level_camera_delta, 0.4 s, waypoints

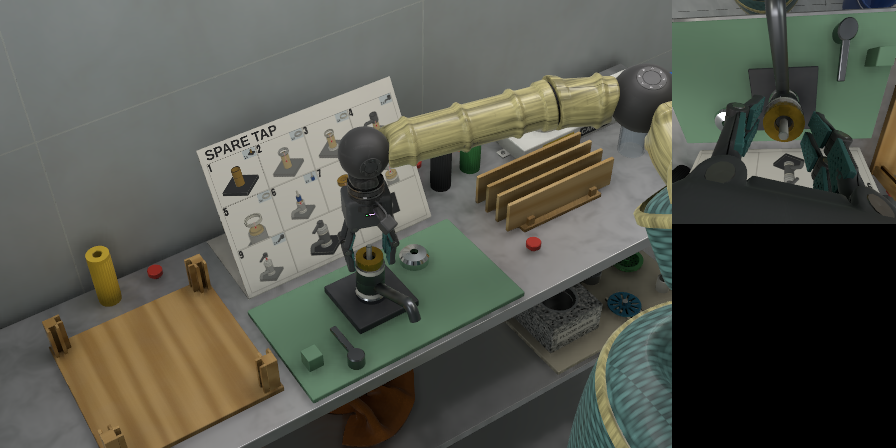R -8 1257 1293, 0 100 1, -98 1 -21, 60. Camera 1390, -4 67 74, 100 5 0

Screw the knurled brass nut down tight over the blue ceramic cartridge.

R500500500500443500478
